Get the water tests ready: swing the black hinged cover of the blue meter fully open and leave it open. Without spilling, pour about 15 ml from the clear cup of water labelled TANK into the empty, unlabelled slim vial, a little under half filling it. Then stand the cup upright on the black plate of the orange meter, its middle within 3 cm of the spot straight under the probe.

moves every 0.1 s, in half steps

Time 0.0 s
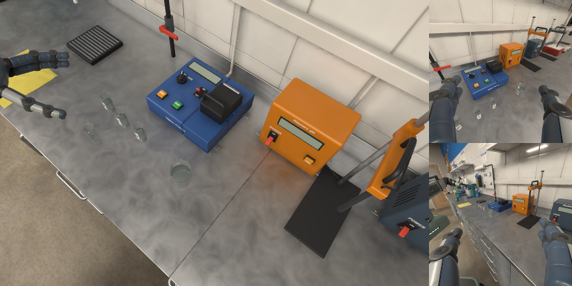C561 R543600167481519596598502519126t500425646i512574647m488574647e530590111 L425601339591537520523498403126t500575645i512426647m488426647e377583302

R502500499 L502498499t500499500i500501500m500501500
L510502501498498504500t500488500i500512500m500512500
L525510504492494507500i500512500m500512500
L548520506485488514500t500490500i500510500m500510500
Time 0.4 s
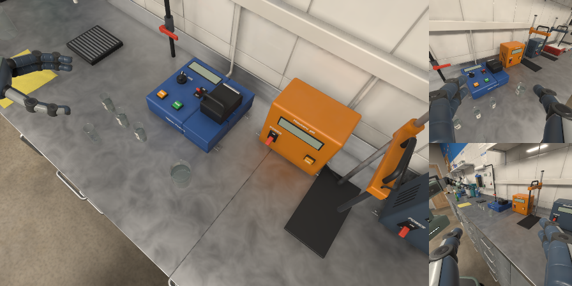C561 R543600167481519596598502519126t500425646i512574647m488574647e530591111 L426601339590538521524497403113t500566646i512436647m488436647e378582302

L569530510479482519500t500494502i500504501m500504501
L587538514477478523500t500501500i500502500m500502500
L601544517476474526500t500501499
L611548518477470528500t500500498
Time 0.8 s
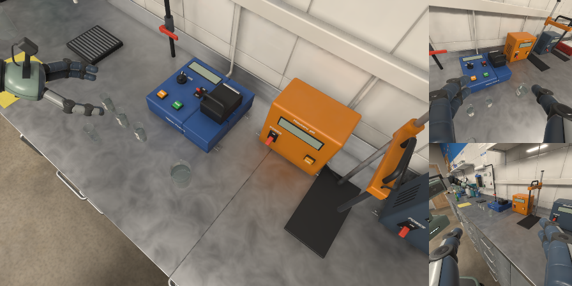C561 R543600167481519596598502519126t500425646i512574647m488574647e530591111 L441609341581553525537487408106t500563646i512440647m488440647e392581302

L618552519480468528500t500490501i500507501m500507501
L621554519483468526500t500478501i500517501m500517501
L623556520487468526500t500501499i500498499m500498499
L625558519491468524500t500508499i500493499m500493499
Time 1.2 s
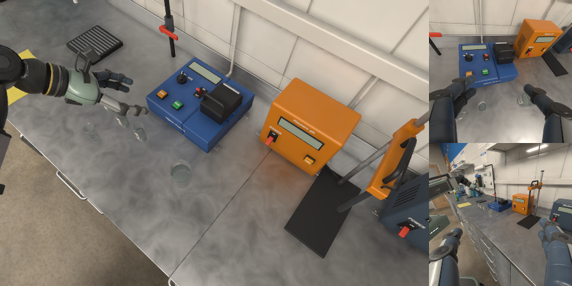C561 R543600167481519596598502519126t500425646i512574647m488574647e530591111 L457617345569566531552485416083t500549647i512450648m488450648e413582301

L626558521496468521500
L625560519500470516500
L625560519505470516500
L626558516508472514500
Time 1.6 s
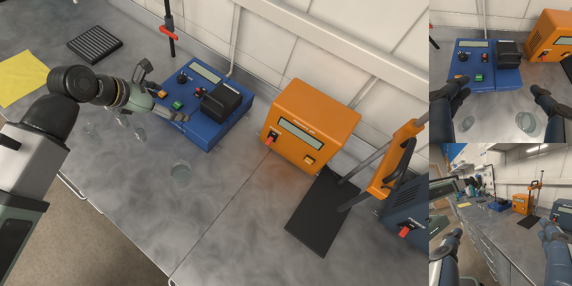C561 R543600167481519596598502519126t500425646i512574647m488574647e530591111 L477627348555573541567491427103t500560646i512441647m488441647e436586300

L626558516513474511500
L616562524513480506500
L602568535512486505500
L580574545
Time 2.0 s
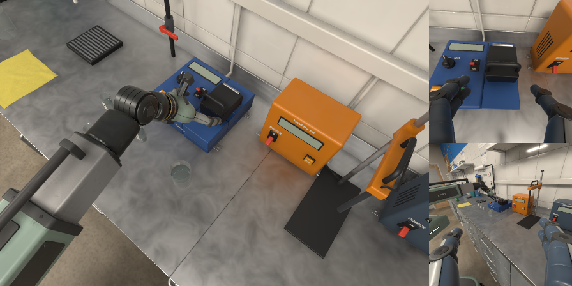C561 R543600167481519596598502519126t500425646i512574647m488574647e530591111 L496637352545573552576499435103t500561646i512440647m488440647e456594299

L563574551
L547568549
L537558543
L526540529
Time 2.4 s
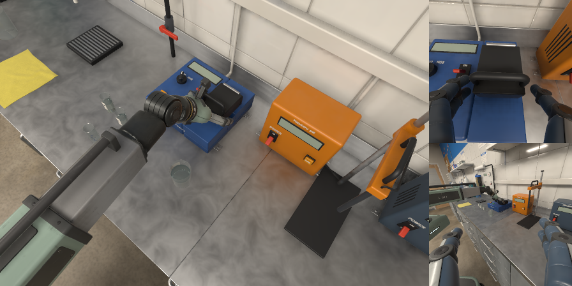C561 R543600167481519596598502519126t500425646i512574647m488574647e530591111 L506650361544572553577500436103t500561646i512440647m488440647e465604306

L515522517
hold
R499498498
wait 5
L501496497
hold
hold
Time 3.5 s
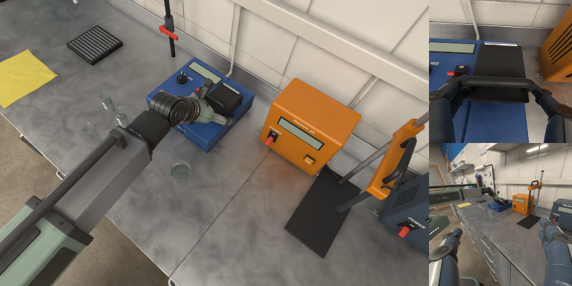C561 R543600167481519596598502519126t500425646i512574647m488574647e530590111 L507652362544572554577500436103t500561646i512440647m488440647e467606308

hold
Lt500494500i500504500m500504500
hold
Li500504500m500504500
Li500504500m500504500
Li500504500m500504500
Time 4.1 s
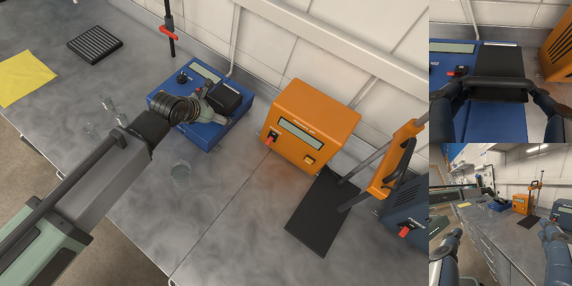C561 R543600167481519596598502519126t500425646i512574647m488574647e530590111 L507652362544572553577500436092t500555646i512446647m488446647e467606308

Lt500499500i500504500m500504500
Lt500498500i500504500m500504500
Lt500497500i500504500m500504500
Lt500497500i500504500m500504500
Lt500497500i500505500m500505500
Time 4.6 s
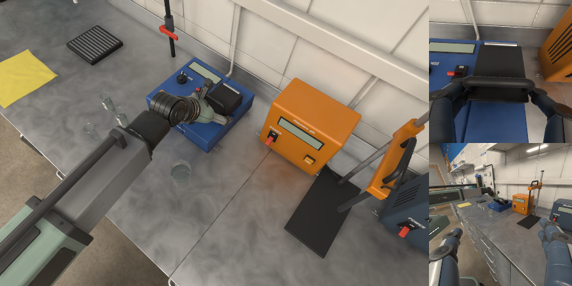C561 R543600167481519596598502519126t500425646i512574647m488574647e530590111 L507652362544572554577500436085t500552646i512450647m488450647e467606308

Lt500497500i500499500m500499500
Lt500497500i500499500m500499500
Lt500499500i500502500m500502500
Lt500494500i500507500m500507500
Lt500488500i500512500m500512500
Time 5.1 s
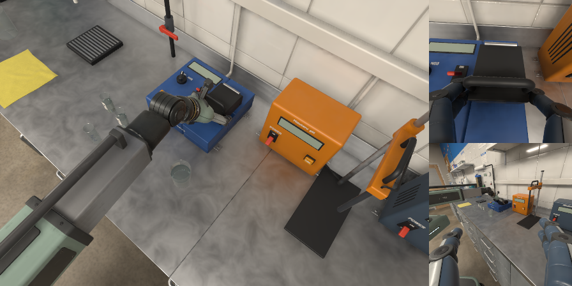C561 R543600167481519596598502519126t500425646i512574647m488574647e530590111 L507652363544572554577500436078t500547646i512451647m488452647e467606308

Lt500485499i500514500m500514500
hold
Lt500486498i500515499m500515499
L501494497
L500482496498500501500
L499464494
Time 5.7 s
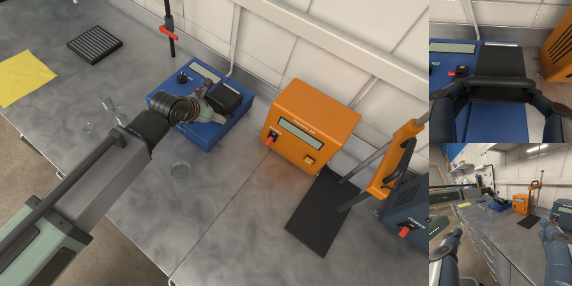C561 R543600167481519596598502519126t500425646i512574647m488574647e530590111 L506651363544572553577500437075t500545646i512453647m488453647e467606308

L499444494495500503500
L503430498495500503500
L509420507494500506500
L516418516494500506500
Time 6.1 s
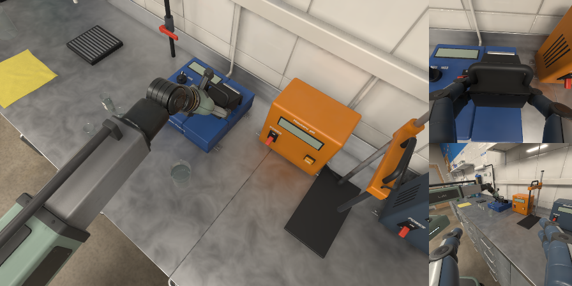C561 R543600167481519596598502519126t500425646i512574647m488574647e530590111 L506644362542574552577500437075t500545646i512453647m488453647e468597309

L524420525494500506500
L532426535493500504500
L539436542491500505500
L546446550491502505500
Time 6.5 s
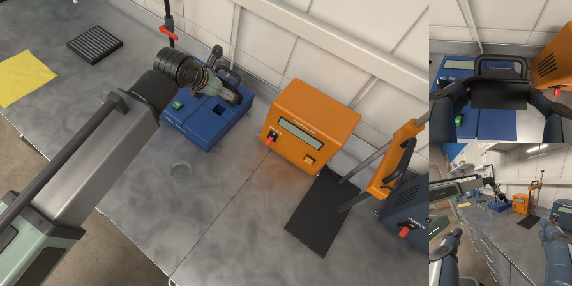C561 R543600167481519596598502519126t500425646i512574647m488574647e530590111 L510631367539578548578500437075t500545645i512453647m488453646e473586316

L548458553494502506500
L547468551496500505500
L540480544495500503500
L534488533497500502500
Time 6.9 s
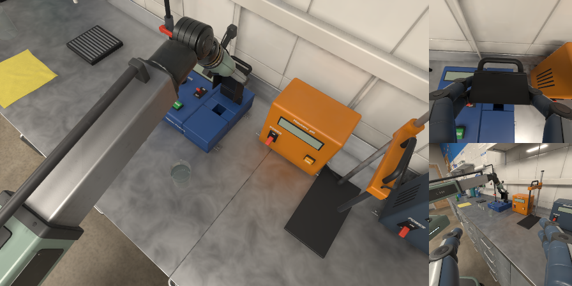C561 R543600167481519596598502519126t500425646i512574647m488574647e530591111 L517626375536582545578500437075t500545645i512453647m488453646e481580327

L522492522
hold
hold
hold
